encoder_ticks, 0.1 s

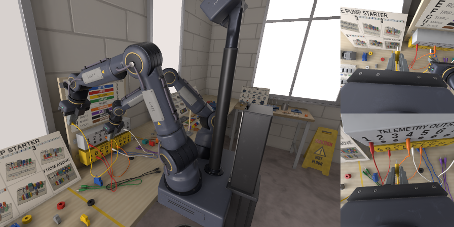R joints -42 59 -15 75 -26 41 50, 579 78 209, 39 -1 -92, -1 -100 0, 11. L joints -22 18 -29 89 -11 43 -3, 572 288 385, 50 1 -86, 0 -100 0, 11. Torso joints 583. Base. Camera -167 678 679, 47 -82 -32, -86 -51 4
1566,2724,1874,2904,1758,2510,2621,11,1796,2256,1718,3061,1928,2536,2016,11,583,0,0,2048

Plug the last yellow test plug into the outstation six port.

1584,2792,1862,2898,1750,2439,2636,0,1796,2256,1717,3061,1928,2537,2018,0,583,0,0,2048
